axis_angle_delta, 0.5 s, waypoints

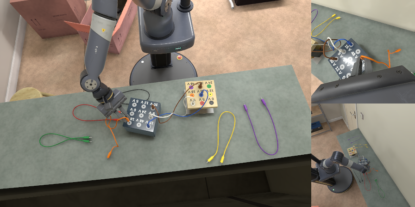R 543 -188 155, 43 39 -81, 67 -74 0, 10. Base. Camera 811 -22 968, -36 -4 -93, 9 99 -8

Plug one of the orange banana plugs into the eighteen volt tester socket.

position: 0.1 -0.1 -1.4; rotation: -0.25 0.97 -0.01 0.5; gripper: 0.0
base: 0.0 0.0 0.0
